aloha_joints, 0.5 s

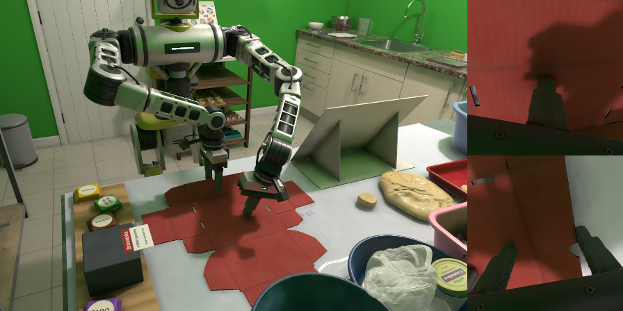R joints 86 12 -112 97 -99 69 -1, 380 0 43, 4 -1 -100, -100 2 -4, 73. L joints 76 12 -103 51 -71 66 -157, 521 48 16, -15 -28 -95, -15 -94 30, 0. Torso joints 416. Base. Camera 1172 -316 606, -79 38 -48, 42 91 3
[1.330, 0.209, -1.802, 0.887, -1.238, 1.158, -2.736, 0.00, 1.495, 0.201, -1.952, 1.691, -1.735, 1.196, -0.010, 0.66, 0.416, 0.000, 0.000, 0.000]

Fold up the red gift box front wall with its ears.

[1.307, 0.184, -1.804, 0.839, -1.230, 1.176, -2.759, 0.00, 1.488, 0.258, -2.047, 1.831, -1.944, 1.136, 0.165, 0.64, 0.414, 0.000, 0.000, 0.000]
